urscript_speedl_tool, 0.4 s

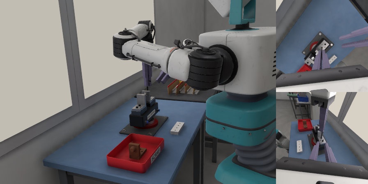R 101 304 1260, -61 58 -54, -66 0 75, 24. L 30 297 1184, 0 100 1, 89 -1 45, 4. Base. Camera 1355, -2 27 96, 100 6 0

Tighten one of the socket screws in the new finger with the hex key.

speedl(in_tool([0.000, 0.000, 0.000, 0.00, 0.00, 0.00]), a=5) # right
rq_move(208) # right
speedl(in_tool([0.004, -0.008, 0.000, -0.01, -0.01, 2.23]), a=5) # left
rq_move(254) # left
set_base([0.000, 0.000, 0.000])
